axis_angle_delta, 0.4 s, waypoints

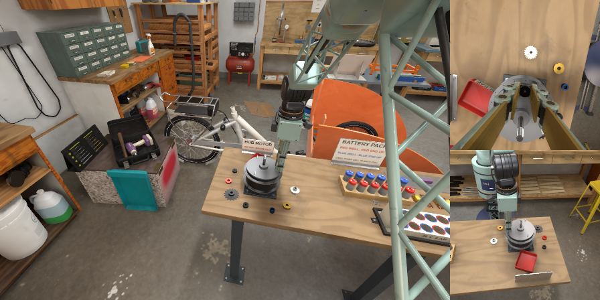R 771 260 147, 0 0 -100, -99 -15 0, 23. Base. Camera 61 241 732, 74 29 -60, 36 -93 0

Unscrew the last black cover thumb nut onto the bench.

position: 0.0 0.0 0.0; rotation: 0.00 0.00 1.00 37.9; gripper: 0.0
base: 0.0 -0.1 0.0
